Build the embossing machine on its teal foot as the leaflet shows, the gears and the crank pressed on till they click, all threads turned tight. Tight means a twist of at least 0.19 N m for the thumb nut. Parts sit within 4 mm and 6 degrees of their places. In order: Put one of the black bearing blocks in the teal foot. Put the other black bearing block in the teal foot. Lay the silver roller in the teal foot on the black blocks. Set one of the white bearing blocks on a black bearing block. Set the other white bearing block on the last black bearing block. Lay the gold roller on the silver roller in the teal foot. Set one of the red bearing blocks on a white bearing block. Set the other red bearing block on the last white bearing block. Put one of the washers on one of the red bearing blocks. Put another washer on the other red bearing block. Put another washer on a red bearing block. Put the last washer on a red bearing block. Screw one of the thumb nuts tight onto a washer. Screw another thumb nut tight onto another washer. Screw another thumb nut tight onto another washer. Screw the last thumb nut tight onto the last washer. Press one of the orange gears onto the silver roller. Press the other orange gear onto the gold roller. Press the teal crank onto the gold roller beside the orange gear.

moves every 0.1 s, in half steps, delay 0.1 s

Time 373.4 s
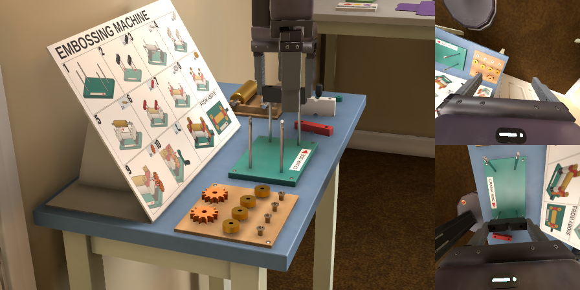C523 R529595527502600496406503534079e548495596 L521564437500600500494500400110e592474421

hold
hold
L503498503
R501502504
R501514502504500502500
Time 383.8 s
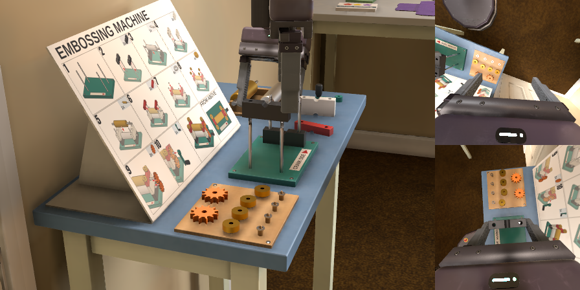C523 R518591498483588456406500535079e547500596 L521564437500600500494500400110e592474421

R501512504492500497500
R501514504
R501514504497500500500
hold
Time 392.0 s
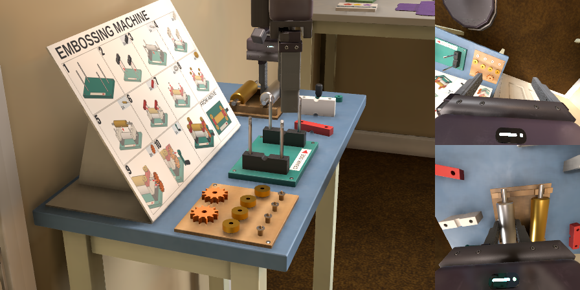C523 R528614587500600500406500535033e562504640 L521564437500600500494500400110e592474421

R500418463
R499432432
R496452410
R494470399e457486424
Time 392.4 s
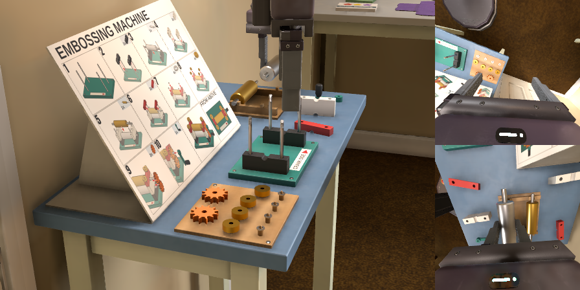C523 R528597579500600500406500535033e562496637 L521564437500600500494500400110e592474421

R495478395e459490417
R497478396e463494415
R498476398e469496413
R497476399e476496412
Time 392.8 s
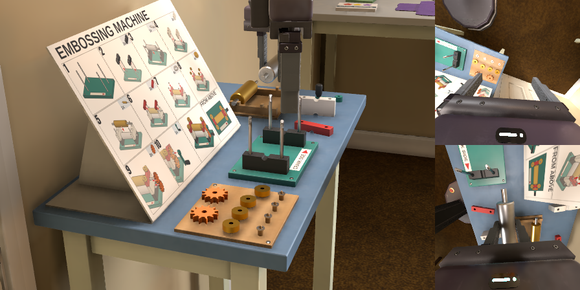C523 R526592556500600501406500535033e553494619 L521564437500600500494500400110e592474421

R497478399e482498407
R495478398
R497480396e497490396
R496488402e505488397
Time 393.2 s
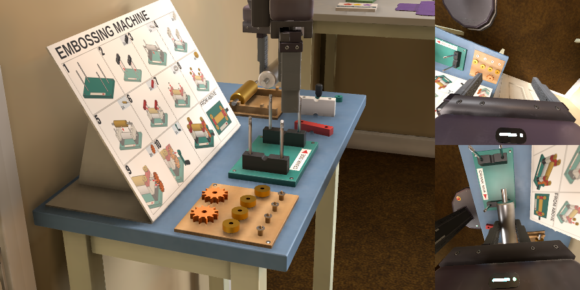C523 R524587533500600501406500535033e548493598 L521564437500600500494500400110e592475421

R497514420498498501500e506508413
R497540442e502530432
R499544472
R502534493
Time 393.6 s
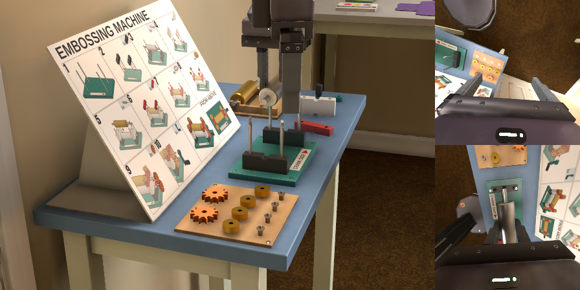C523 R523591514500600501406500534033e549495579 L521564437500600500494500400110e592474421

R503518503e495526497
Re497514497
hold
hold
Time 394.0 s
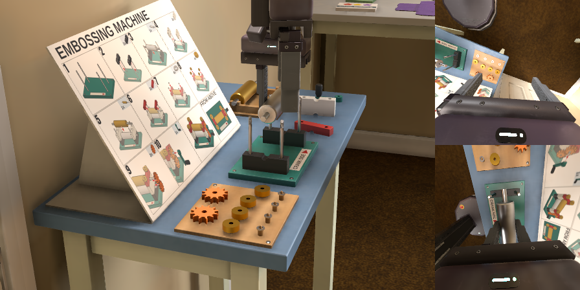C523 R523596513500600500406500535033e548499578 L521564437500600500494500400110e592474421

hold
hold
R503514503
R503534503
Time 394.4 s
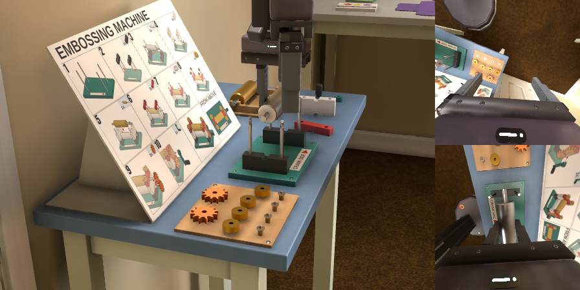C523 R523596513500600500406500534033e548499578 L521564437500600500494500400110e592474421

R503550503500502500500
R503556500
R503548500
R504536502
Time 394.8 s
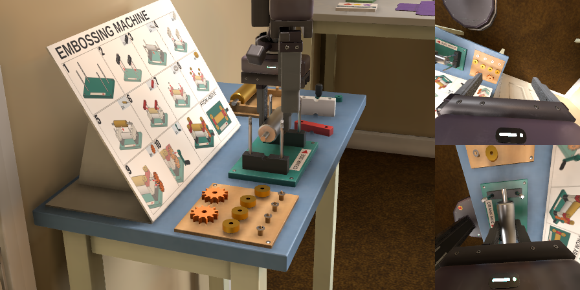C523 R523607513500600500406500535033e548505576 L521564437500600500494500400110e592474421

R503526503
R503516503
R503506503
hold
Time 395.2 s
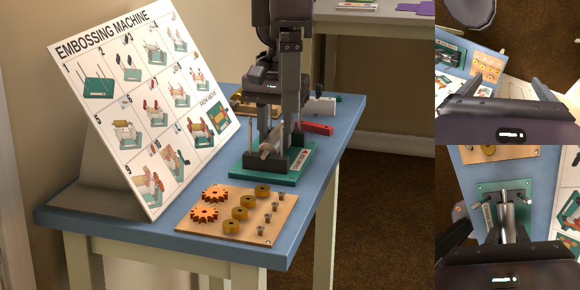C523 R523614513500600500406500535033e548509575 L521564437500600500494500400110e592474421

hold
R503500503500500500517
hold
hold
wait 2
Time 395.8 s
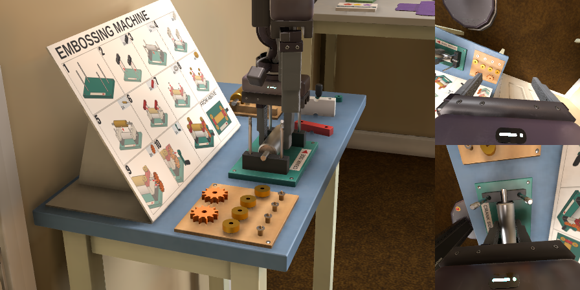C523 R523614513500600500406500535041e548510575 L521564437500600500494500400110e592474421

hold
hold
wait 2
R503478500
R501456502498500501540
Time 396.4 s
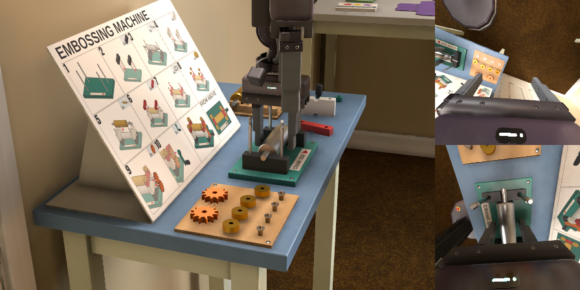C523 R523614513500600500406500535050e548510575 L521564437500600500494500400110e592474421

R501432504498502501540
R506416510500510500540
R514416525500534500540
R520428541500558500535e501460550
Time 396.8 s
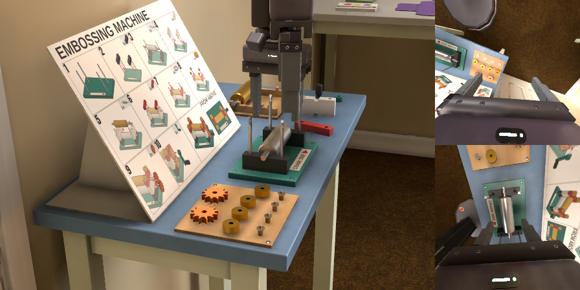C523 R524598514499600500409500542068e548502579 L521564437500600500494500400110e592474421

R525454553499574498500e501470552
R527478558500582497500e501480552
R527494558502584499500e501492552
R527502558500582500500e501502552
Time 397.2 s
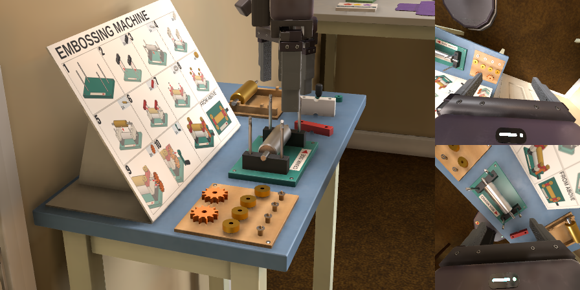C523 R529589526500600500446500584096e548495592 L521564437500600500494500400110e592474421

R527506558500582500500e505494551
R527506558500584500500e505500551
R529504557500584500500e507504550
R529506557502584499500e510498547
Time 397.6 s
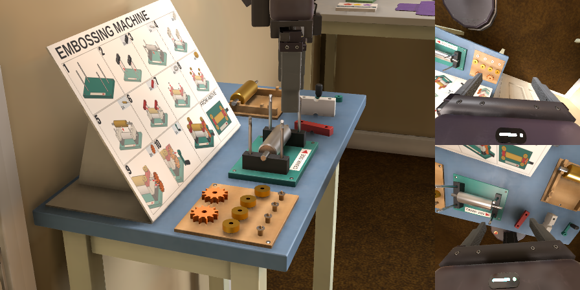C523 R535591538500600500507500600096e549494604 L521564437500600500494500400110e592474421

R527506558500582500500e512502550
R527506558500582500500e512514556
R527506558500584500500e515510553
R527506558499584498500e522494550
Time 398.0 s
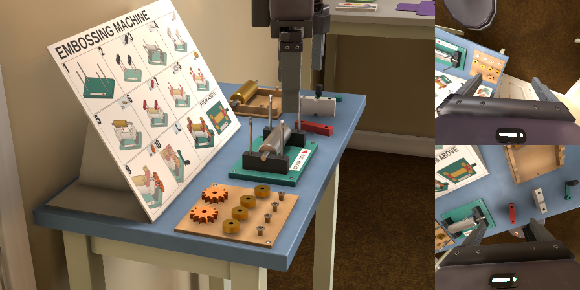C523 R541592551500600500565500576096e552495617 L521564437500600500494500400110e592474421

R527506558499584498500e524500548
R527506558502582499500e522512552
R527512558502582499500e524520551
R526522557500580500500e525526550
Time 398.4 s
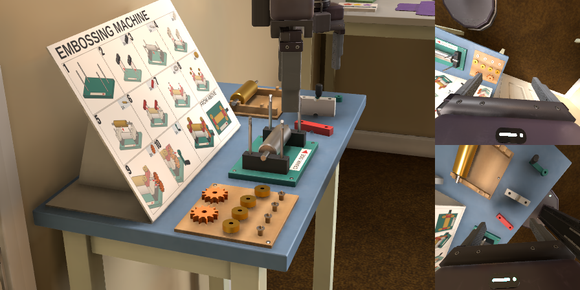C523 R546594563500600500598500522096e557496629 L521564437500600500494500400110e592474421

R524540548500570500500e519534539
R520556538500556500500
R511552522500532500500
R504536510500512500500
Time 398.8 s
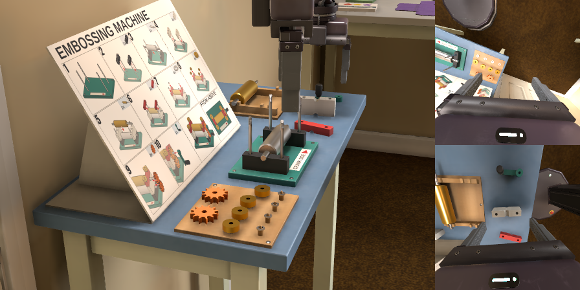C523 R551604573500600500596500474096e561503638 L521564437500600500494500400110e592474421

R501518502
hold
hold
hold
R501512507500498500500
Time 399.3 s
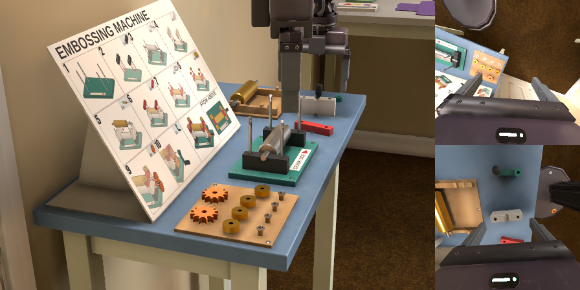C523 R551607573500600500596500471096e561506639 L521564437500600500494500400110e592474421

R501526510
R499538508
R502542506
R503534503
